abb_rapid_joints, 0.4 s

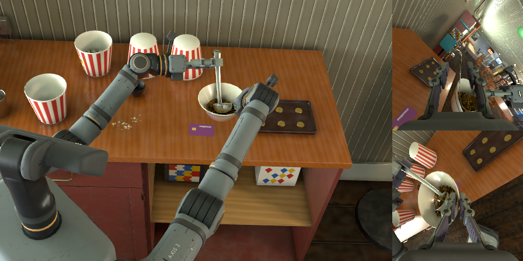R joints 69 -20 41 16 -80 13, 731 91 1138, 37 51 -78, 19 -86 -47, 6. L joints 42 21 69 80 -49 -10, 777 247 1185, 82 -56 -7, -35 -60 72, 40. Torso joints 776. Camera -90 -485 2125, 50 45 -74, 71 -70 4
T_ROB_R: MoveAbsJ [69.4,-19.8,41.3,16.0,-79.6,12.9], vmax, fine, tool0;
T_ROB_R: g_MoveTo 6.4;
T_ROB_L: MoveAbsJ [41.7,20.8,69.1,79.9,-48.5,-10.1], vmax, fine, tool0;
T_ROB_L: g_MoveTo 40.0;
Set_torso [775.8];

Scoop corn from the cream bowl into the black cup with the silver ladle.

T_ROB_R: MoveAbsJ [69.0,-19.7,42.0,16.5,-79.8,12.9], vmax, fine, tool0;
T_ROB_R: g_MoveTo 0.3;
T_ROB_L: MoveAbsJ [41.6,20.9,69.3,79.9,-48.5,-10.0], vmax, fine, tool0;
